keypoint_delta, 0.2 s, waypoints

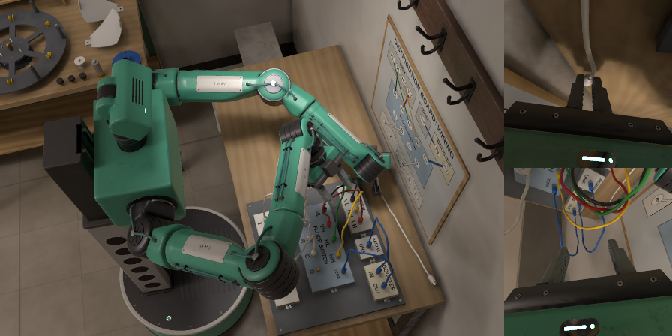R 124 1255 629, 50 76 -42, 63 1 77, 60. L 273 1521 897, 21 74 64, -98 15 14, 13. Base. Camera 1542, -7 87 49, 100 9 0

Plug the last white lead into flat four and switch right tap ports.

R529512588504500502501499504 L462499601490499499464504508 B499500500
